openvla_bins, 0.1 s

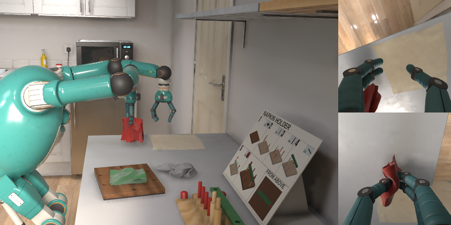R -183 41 1815, -2 98 22, -20 -22 96, 0, tips 0 -8 146, 12 6 147, -12 7 147. L -31 31 1941, -3 97 23, 97 8 -22, 50, tips 0 34 145, 12 -33 147, -12 -33 147. Base. Camera 559, 3 -98 -22

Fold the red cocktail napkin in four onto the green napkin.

128 124 127 128 128 128 0 128 128 128 128 128 128 128 128 128 131 128 133 128 114 125 101 128 128 128 128 128 128 128 128 128 128 128 128
